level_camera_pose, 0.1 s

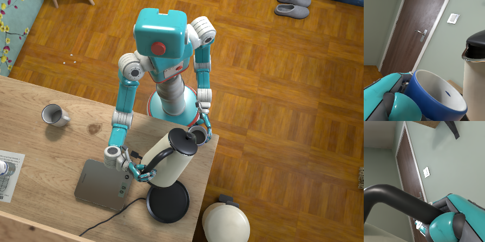R -117 924 58, 99 12 11, 15 -41 -90, 0, tips 9 29 79, 14 31 81, 2 29 79, -8 28 79, -18 34 70. L 35 1067 211, -62 17 -76, -78 0 63, 63, tips 9 8 81, 13 -74 79, 2 -74 81, -9 -73 79, -19 -70 66. Camera 1187, -3 97 24, 100 3 0
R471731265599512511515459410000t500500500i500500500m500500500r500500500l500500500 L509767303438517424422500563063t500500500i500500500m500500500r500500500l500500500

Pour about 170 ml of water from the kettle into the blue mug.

R471730265599511511515460410000t510528480i498486492m501497497r500499500l502499500 L509767303438517424422500563058t500467499i500520504m501515502r501515503
